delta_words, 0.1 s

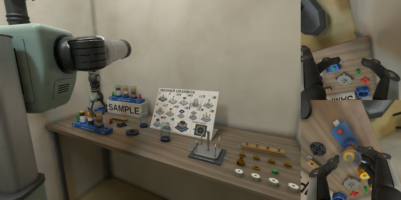R -365 338 1125, -1 100 0, -87 -1 -50, 50, tips 0 -36 145, 23 25 145, 0 32 147, -23 23 145. L -746 304 1224, 0 100 -1, -61 0 79, 48, tips 0 34 129, 23 -101 131, 0 -32 131, -23 -100 131. Base. Camera 1291, -1 22 97, 100 3 0

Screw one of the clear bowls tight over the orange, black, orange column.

R down 1 near 5 cw 25 close 15t500518496i500498500m500490498r500499500 L up 1 near 1 tipaway 0 open 1t500500500i500498498m500500500r500497498 B500500500
